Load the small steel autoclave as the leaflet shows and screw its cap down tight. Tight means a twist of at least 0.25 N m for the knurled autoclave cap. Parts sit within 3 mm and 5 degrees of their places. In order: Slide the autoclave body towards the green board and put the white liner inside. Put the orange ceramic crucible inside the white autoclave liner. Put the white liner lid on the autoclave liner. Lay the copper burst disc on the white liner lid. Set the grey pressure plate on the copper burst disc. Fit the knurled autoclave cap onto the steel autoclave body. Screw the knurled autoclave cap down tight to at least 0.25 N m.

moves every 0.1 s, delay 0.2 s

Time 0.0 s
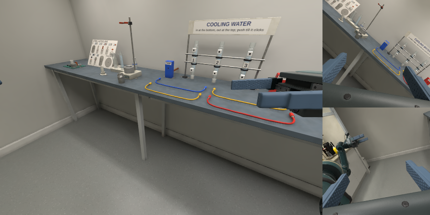C531 R538520302402512518520519596110e607586277 L412523309523507597589458482110e378583223 E496531

hold
R500498500 L500498500
R500494500e500494500 L500494500e500494500
R500488500e500488499 L500488500e501488500
R500482500e500482499 L500482500e501482500
R500477500e501478501 L500477500e499477500
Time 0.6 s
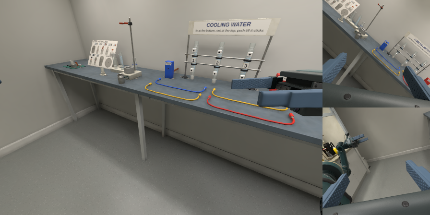C531 R538519302402512518520519596110e607585277 L412523309523507597589458482110e378583223 E496531

R500473500e502473503 L500473500e496472501
R500476500e501476502 L500475500e498475501
R500478500e500478501 L500478500e499478501
R500480500e500480500 L500481500e501481500
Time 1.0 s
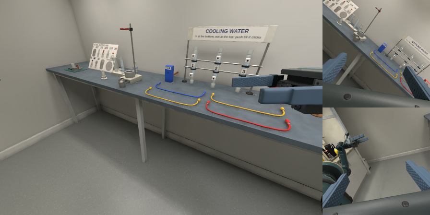C531 R538518302402512518520519596110e607585278 L412521309523507597589458482110e377582223 E496531

R500480500e500480500 L500480500e500480500
R500481500e499482499 L500481500e501482500
R500479500e500479500 L500479500e500479500
R500480500e500480499 L500480500e501480499
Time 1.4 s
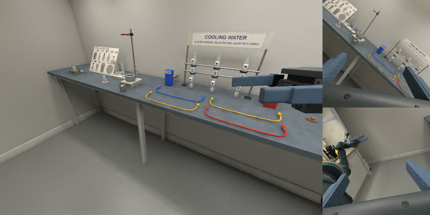C531 R538518302402512518520519596110e607585278 L411521309523507597589458482110e377582223 E496531

R500479500e500479500 L500479500e500479500
R500480500e499480500 L500480500e501480500
R500479500e500479500 L500479500e500479500
R500479500e500479500 L500479500e500479500
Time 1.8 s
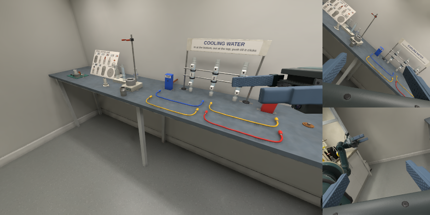C531 R538518302402512518520519596110e607585278 L411521309523507597589458482110e377582223 E496531

R500479500e500479500 L500479500e500480500
R500482500e499482499 L500482500e502482499
R500486500e498486496 L500486500e504486498
R500492500e498491497 L500491500e504492498
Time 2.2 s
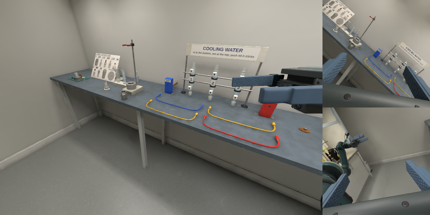C531 R538518302402512518520519596110e607584277 L411522309523507597589458482110e377581223 E496531

R500497500
L500500500
hold
hold
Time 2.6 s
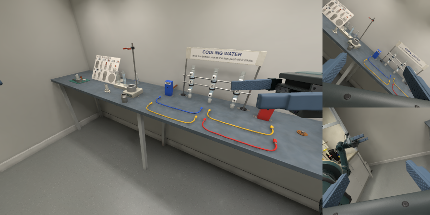C531 R538520302402512518520519596110e606586276 L412523309523507597589458482110e378583223 E496531

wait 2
B500501500
B501502499
B502503499
B503504499
